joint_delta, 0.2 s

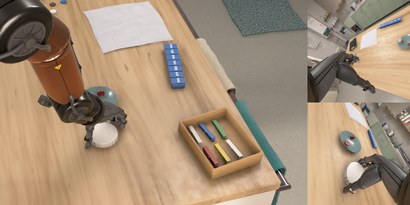R joints 16 70 -7 86 11 -18 -25, 576 -268 778, 0 2 -100, 99 -15 -1, 81, tips 12 -7 104, 17 86 105, 3 90 105, -10 86 102. L joints -42 58 -37 92 -8 8 29, 594 15 1011, 0 0 -100, -100 0 0, 81, tips 13 10 103, 18 -89 104, 3 -89 105, -11 -90 102. Torso joints 202. Camera -95 -711 1629, 66 31 -69, 47 -88 5

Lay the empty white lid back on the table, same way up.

R497494498504502504500500t500499500i500501500m500502500r500501500
